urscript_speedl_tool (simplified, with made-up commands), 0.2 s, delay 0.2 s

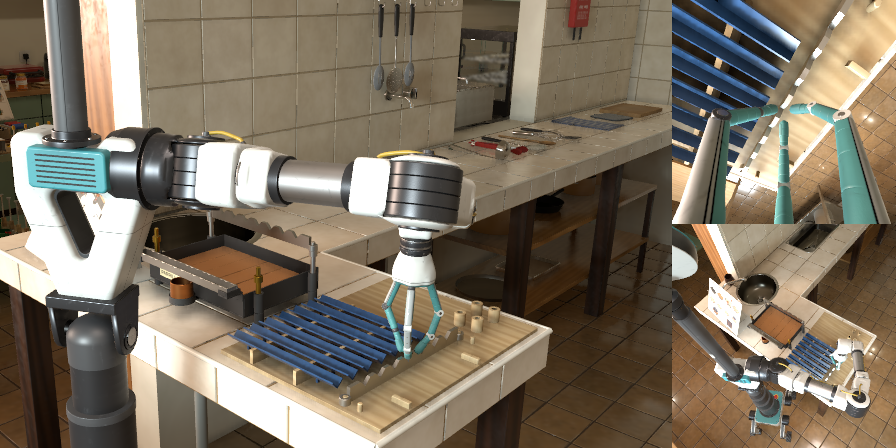R 159 691 1350, 0 100 0, 74 0 -67, 21, tips 0 -17 200, 15 8 200, -15 8 200. Base. Camera 743, 1 31 95, 100 -2 0

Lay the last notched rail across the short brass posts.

speedl(in_tool([0.000, 0.003, 0.047, 0.00, 0.00, 0.00]), a=5)
rq_move(223)
set_thumb([0.000, 0.000, 0.000])
set_index([0.000, 0.000, 0.000])
set_middle([0.000, 0.000, 0.000])
set_base([0.000, 0.000, 0.00])
